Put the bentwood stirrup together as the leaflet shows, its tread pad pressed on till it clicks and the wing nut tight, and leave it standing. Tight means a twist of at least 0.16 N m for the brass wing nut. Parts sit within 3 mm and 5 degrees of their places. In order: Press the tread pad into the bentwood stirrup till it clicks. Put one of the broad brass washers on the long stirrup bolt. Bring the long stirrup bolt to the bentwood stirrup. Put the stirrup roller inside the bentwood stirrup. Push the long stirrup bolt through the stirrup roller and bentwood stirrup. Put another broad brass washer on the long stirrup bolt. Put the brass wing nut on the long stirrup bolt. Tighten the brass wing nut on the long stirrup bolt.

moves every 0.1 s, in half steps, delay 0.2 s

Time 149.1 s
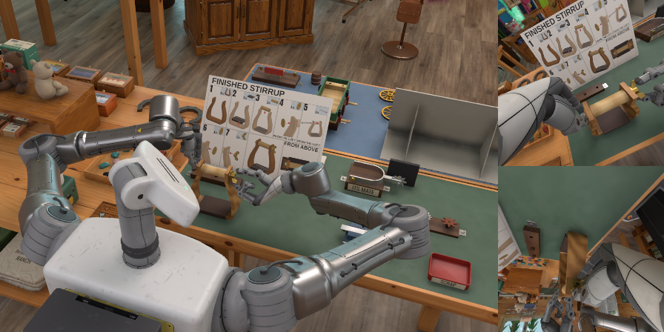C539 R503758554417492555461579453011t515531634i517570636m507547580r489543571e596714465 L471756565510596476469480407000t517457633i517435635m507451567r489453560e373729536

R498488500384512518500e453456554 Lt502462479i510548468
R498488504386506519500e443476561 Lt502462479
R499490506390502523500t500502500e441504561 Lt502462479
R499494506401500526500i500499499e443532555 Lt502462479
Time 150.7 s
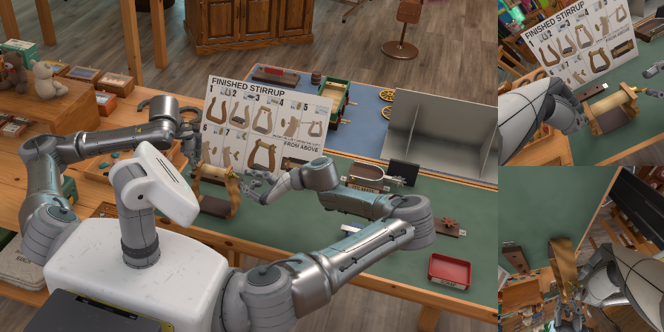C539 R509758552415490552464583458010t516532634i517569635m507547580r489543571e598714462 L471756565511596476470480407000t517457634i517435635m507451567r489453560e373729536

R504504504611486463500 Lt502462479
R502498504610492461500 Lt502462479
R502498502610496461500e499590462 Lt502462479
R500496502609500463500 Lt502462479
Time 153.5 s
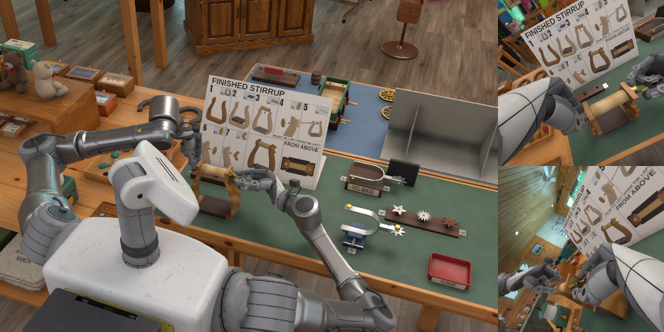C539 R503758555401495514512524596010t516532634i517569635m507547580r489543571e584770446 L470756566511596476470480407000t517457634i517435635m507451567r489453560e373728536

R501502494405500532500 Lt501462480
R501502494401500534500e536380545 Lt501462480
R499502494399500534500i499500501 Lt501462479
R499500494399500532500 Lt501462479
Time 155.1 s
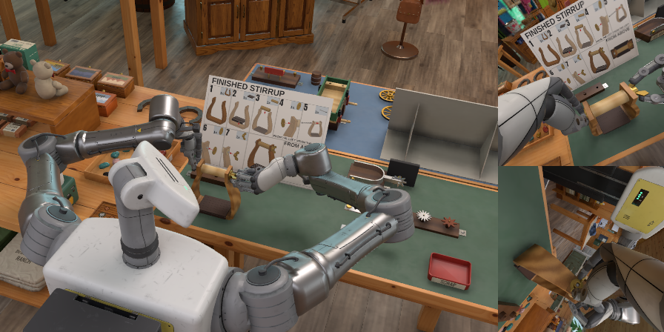C539 R503757554419534548448495415010t515532634i516569635m507547580r489543571e586716476 L471756565510596476470480407000t517458634i517435635m507451567r489453560e373728536

R502498500463500513500t500508498r500500497 Lt501462479
R507502491514500497500t500505499i501495499m500500497r500500497e504496498 Lt501462480
R513504485562500481500t499501500i499499500m500500497r500500497e532474473 Lt501462480
R516504481595500474500i499501501m500500497r500500497e552478450 Lt501462479
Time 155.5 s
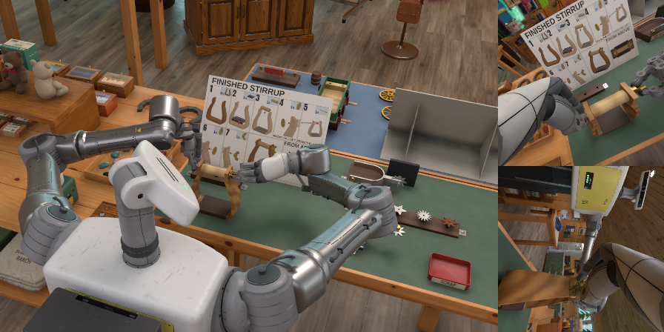C539 R503757555416539537450467420000t517539632i518561633m507547576r489544568e582719480 L471756566511596476469480407000t517458634i517435635m507451567r489453560e373728536

R517506483612498475500t498492502i498509502m500499504r500500505e557496437 Lt501462479
R519508486620494480500i499508502m500500506e551518438 Lt501462479
R519508490622488480500 Lt501462479
R515510493620484478500 Lt501462479
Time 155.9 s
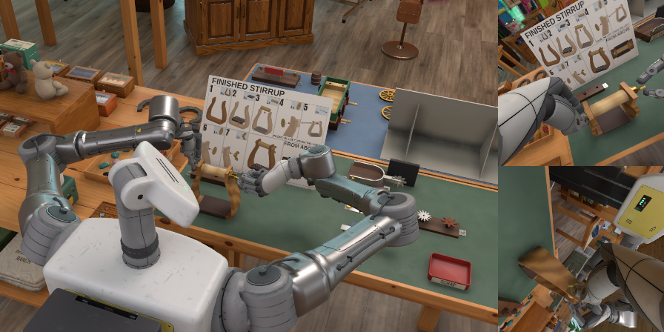C539 R507757553420516558451537422007t516534634i517567635m507547578r489543570e594717468 L470756565511596476470480407000t517458634i517435635m507451567r489453560e373728536

R510508499618482476500 Lt501462479
R506506504617478472500 Lt501462479
R503504506615478467500e504558474 Lt501462479
R502502504613484463500 Lt501462479i510548467
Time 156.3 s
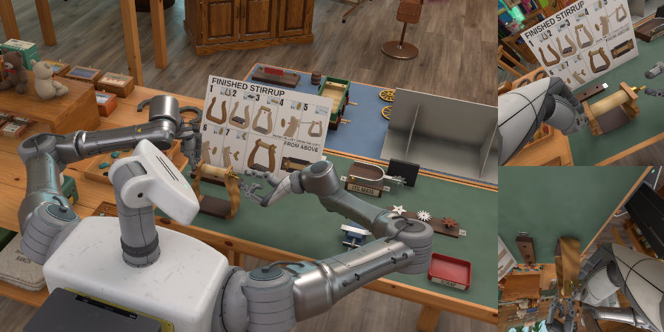C539 R509758552413484546470592475010t515532634i517569635m507547580r489544571e599728458 L471756565511596476470480407000t517458634i517435635m507451567r489453560e373728536

R500498502612492461500 Lt501462479
R500496502609498463500 Lt501462479
R500496502609498463500 Lt501462480
R500496502609500463500 Lt501462480
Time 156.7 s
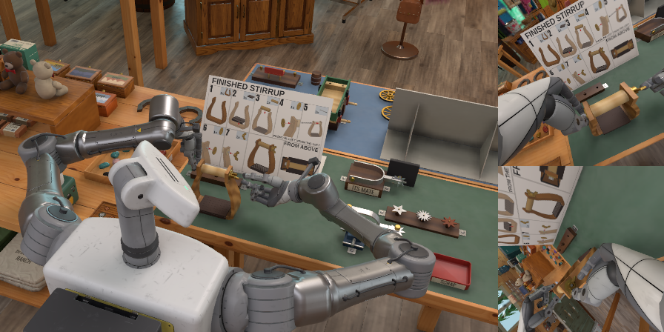C539 R509758553404482523496587549010t515532634i517569635m507547580r489544571e599741451 L471756565511596476470480407000t517458634i518436635m507451567r489453560e373728536

R500494500599502466500 Lt501462480
R500496500582502475500e438618469 Lt501462479
R498496500556500483500 Lt501462479i510547468
R490498501527500494500 Lt501462479
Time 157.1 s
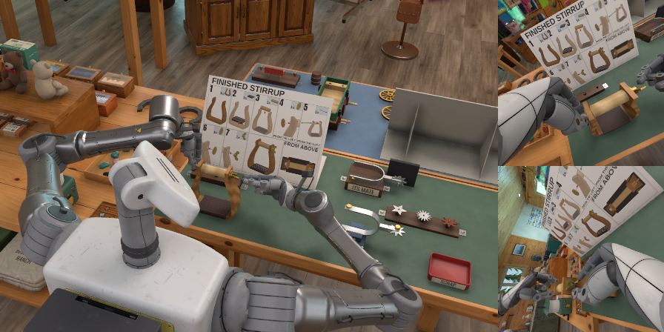C539 R509758553401495514511534593010t515532634i517569635m507547580r489544571e591764443 L471756565511596476470480407000t517458634i518436634m507451567r489453560e373728536

R488498501 Lt501462479
Lt501462479
Lt501462479
Lt501462479
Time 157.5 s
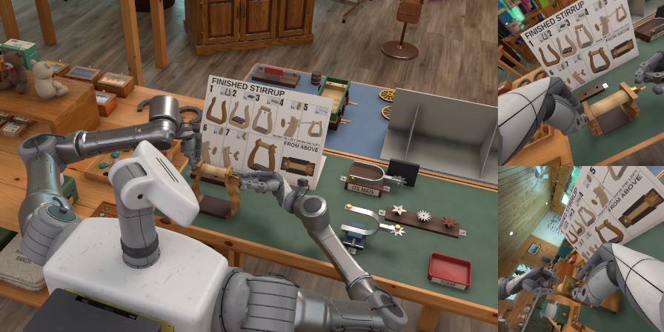C539 R508758553401496514512522597010t515532634i517569635m507547580r489544571e586770442 L471756566511596476470480407000t517458634i517436634m507451567r489453560e373728536

Lt501462479
R498498498 Lt501462479
Lt501462479
Lt501462479
R498498498 Lt501462479
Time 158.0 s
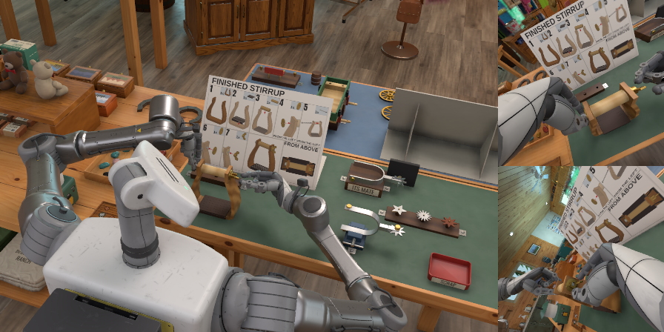C539 R508758553401496514512522597010t515532634i517569635m507547580r489544571e586770442 L471756565511596476470480407000t517458634i517436634m507451567r489453560e373728536

R490498501 Lt501462479
R480498504 Lt501462480
R475498506 Lt501462480
R477498506496500502500 Lt501462479
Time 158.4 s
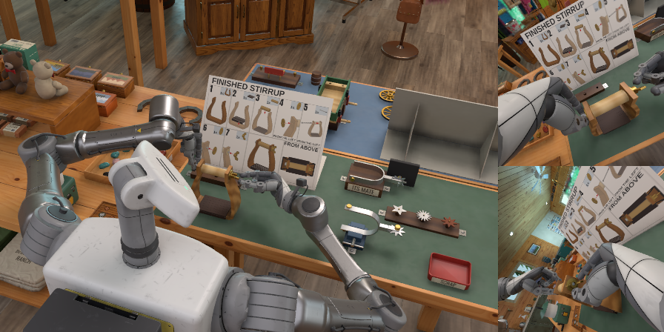C539 R506758554401496513512522597010t515532634i517569635m507547580r489544571e586770444 L471756565511596476470480407000t517458634i517436634m507451567r489453560e373728536

R484500503475500508500 Lt501462479
R492500497448500518500 Lt501462479
R498500496419500527500 Lt501462479
R501502494401500532500 Lt501462479
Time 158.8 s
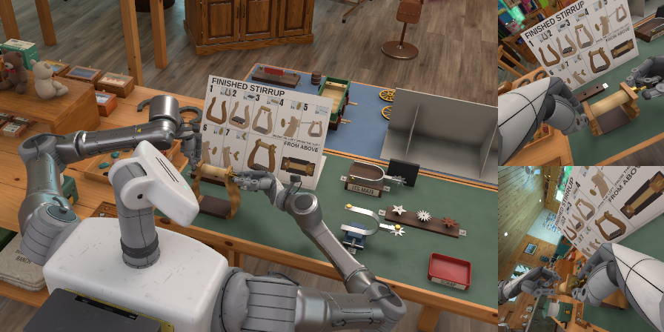C539 R502758555401491514510540591010t515532634i517569635m507547580r489544571e589762448 L471756566511596476470480407000t517458634i517436634m507451567r489453560e373728536

R501502494393500535500 Lt501462479
R501502494391502535500i499500500 Lt501462479
R499500492389504537500t500501500e502414544 Lt501462479
R499496492389506537500e495428542 Lt501462479
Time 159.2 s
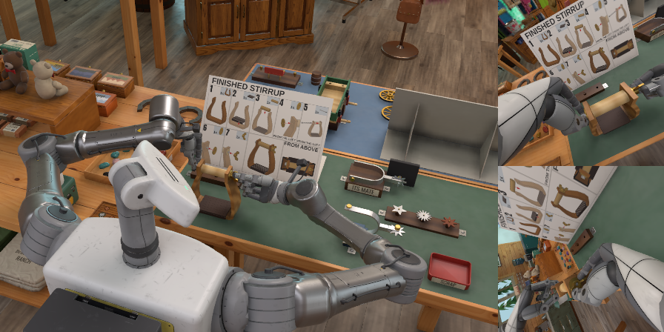C539 R502758555406480526492591541011t515531635i517569636m507547580r489544571e597739456 L471756565511596476469480407000t517458634i517436634m507451567r489453560e373728536

R499494490389514535500e491438539 Lt501462479
R497492490387520533500e489442535 Lt501462479
R495490492383520528500t501502499 Lt501462479
R497488494382518524500i500499500 Lt501462479
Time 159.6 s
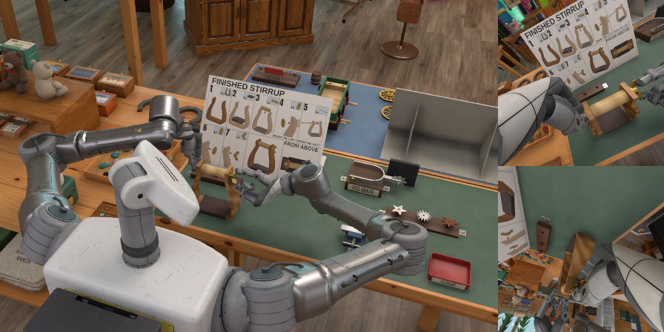C539 R503758554415486550467588467011t515531635i516570636m507547580r489544571e596725462 L471756565510596476469480407000t517458634i517436634m507451567r489453560e373728536

R496488498380514520500 Lt501462479
R498486502378510520500e453460560 Lt501462479
R498488504380506522500t501503499i500499499e444482566 Lt501462479
R499490506388502525500e441510561 Lt501462479
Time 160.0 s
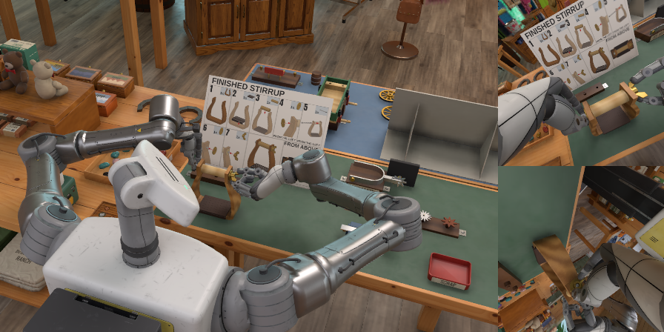C539 R503757554420521557449528418011t515531634i516569636m507547580r489544571e590715472 L471756565510596476470480407000t517458634i517436634m507451567r489453560e373728536

R499494506405500526500i500498499e446532550 Lt501462479
R500496504432500522500i500499500 Lt501462479
R502500494486500505500t500502500 Lt501462479
R509502487539500489500 Lt501462479
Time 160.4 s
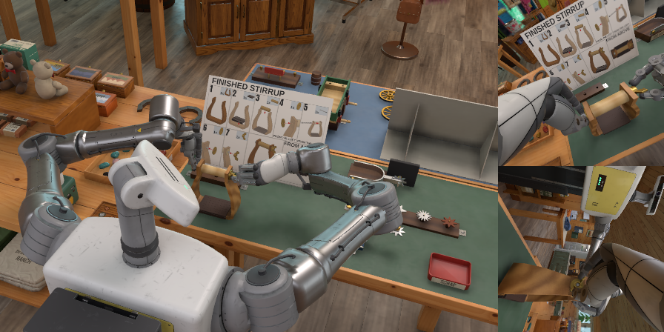C539 R503757555416540536450463422009t516533634i516569635m507548580r489544572e581717481 L471756566511596476470480407000t517458634i517436634m507451567r489453560e373728536

R515502483582500479500 Lt501462479
R517504483604500475500t500500501i500501500e555480444 Lt501462479
R517506485616496476500t500498500 Lt501462479
R517508487620490478500t500498500 Lt501462479
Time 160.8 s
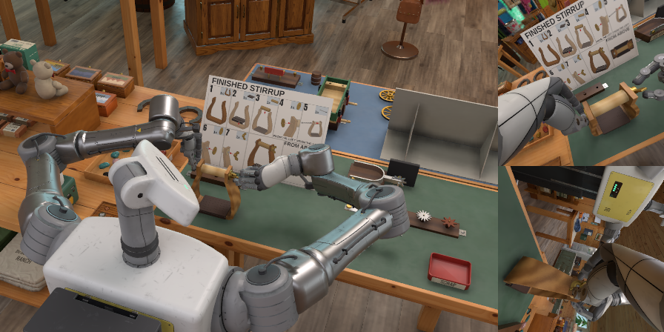C539 R506757553420529552447508415008t516534634i517568635m507547580r489544572e589714473 L471756565511596476470480407000t517458634i517436634m507451567r489453560e373728536

R517510493622486480500 Lt501462479
R512510497620482478500e526554454 Lt501462479
R508508501619480474500 Lt501462479
R504504504617478470500 Lt501462479
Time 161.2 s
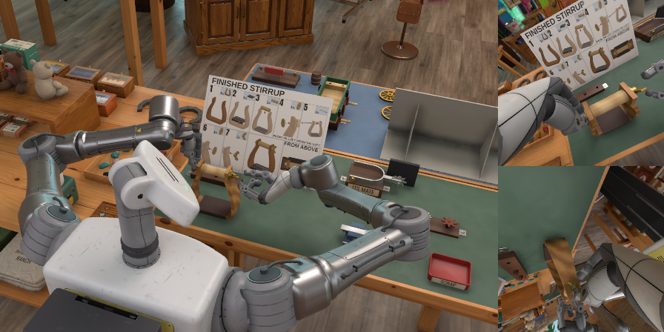C539 R509758552417493555461578450010t516532634i517569635m507548580r489544572e598721461 L471756565511596476470480407000t517458634i517436634m507451567r489453560e373728536

R504502504613482465500 Lt501462479
R502500504612488461500 Lt501462479
R502498504610494461500e499568466 Lt501462479
R500496502609498463500 Lt501462479
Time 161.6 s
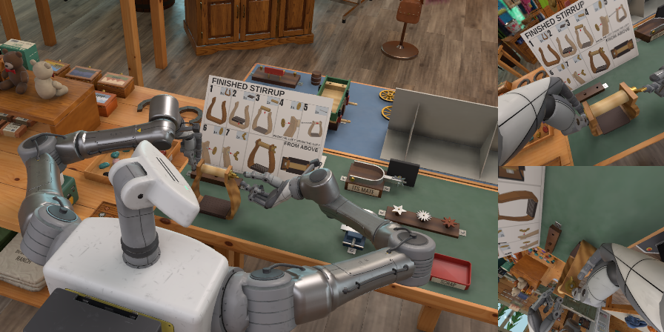C539 R509758552407480530487597522010t516532634i517569635m507548580r489544572e600734454 L471756566511596476470480407000t517458634i517436634m507451567r489453560e373728536

R500496502607500463500 Lt501462479
R498496500605500465500 Lt501462479
R500494500593502472500 Lt501462479
R500498500572502478500 Lt501462479
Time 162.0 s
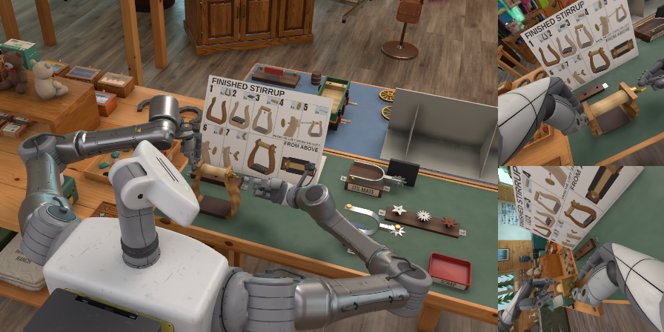C539 R509758553402490515508554584010t516532634i517569635m507548580r489544572e596754446 L471756565511596476470480407000t517458634i517436634m507451567r489453560e373728536

R494498501541502489500 Lt501462479
R488498503516500497500 Lt501462479
R490498501 Lt501462479
R494498498 Lt501462479
